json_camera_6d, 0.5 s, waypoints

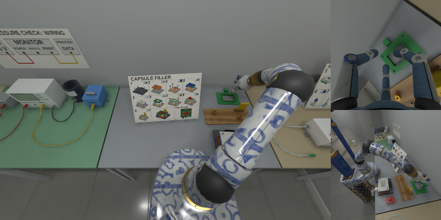R 479 -160 873, -2 1 100, 11 99 0, 41, tips 0 -29 147, 24 14 146, -24 14 146. Base. Head 0 55. Camera 751, 0 -57 -82
{"arm": {"position": [0.479, -0.160, 0.873], "rotation": [0.994, -0.110, 0.024, 0.110, 0.994, -0.004], "gripper": 0.041, "thumb": [0.000, -0.029, 0.147], "index": [0.024, 0.014, 0.146], "middle": [-0.024, 0.014, 0.146]}, "base": [0.000, 0.000, 0.000], "head": [-0.002, 0.960]}

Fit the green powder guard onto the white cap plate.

{"arm": {"position": [0.472, -0.174, 0.962], "rotation": [0.998, 0.046, -0.044, -0.042, 0.995, 0.089], "gripper": 0.041, "thumb": [0.000, -0.029, 0.147], "index": [0.025, 0.014, 0.146], "middle": [-0.025, 0.015, 0.146]}, "base": [0.000, 0.000, 0.000], "head": [-0.001, 0.960]}
